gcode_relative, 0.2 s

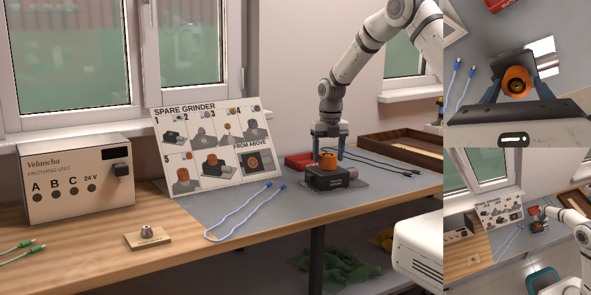R 639 -38 100, 0 1 -100, -34 -94 0, 71. Base. Camera -434 893 525, 86 -44 -27, -46 -89 -2

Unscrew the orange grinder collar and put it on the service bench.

G91 G1 X0.1 Y0.0 Z-0.4 A-0.2 B-0.1 C-18.2 S71.0
